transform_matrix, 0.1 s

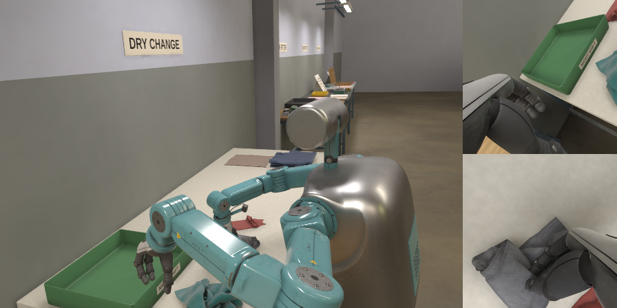R 497 -134 837, 9 -80 -59, -6 59 -81, 1, tips 16 39 125, 22 55 125, 6 54 126. L 348 450 1060, -1 0 -100, -98 21 1, 50, tips 15 -15 125, 21 -79 125, 4 -79 125. Base. Camera -170 957 1539, 50 -82 -26, -86 -51 -5
right matrix: -0.994 -0.065 0.093 0.497 -0.113 0.586 -0.802 -0.134 -0.003 -0.808 -0.590 0.837; gripper: 0.001; thumb: 0.016 0.039 0.125; index: 0.022 0.055 0.125; middle: 0.006 0.054 0.126
left matrix: -0.208 -0.978 -0.010 0.348 -0.978 0.208 -0.002 0.450 0.004 0.009 -1.000 1.060; gripper: 0.050; thumb: 0.015 -0.015 0.125; index: 0.021 -0.079 0.125; middle: 0.004 -0.079 0.125
base: 0.000 0.000 0.000

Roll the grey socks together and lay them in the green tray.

right matrix: -0.990 -0.075 0.118 0.496 -0.140 0.543 -0.828 -0.124 -0.002 -0.837 -0.548 0.834; gripper: 0.000; thumb: 0.019 0.068 0.110; index: 0.019 0.040 0.117; middle: 0.005 0.041 0.119
left matrix: -0.206 -0.978 -0.009 0.348 -0.979 0.206 -0.003 0.451 0.005 0.008 -1.000 1.060; middle: 0.004 -0.079 0.126
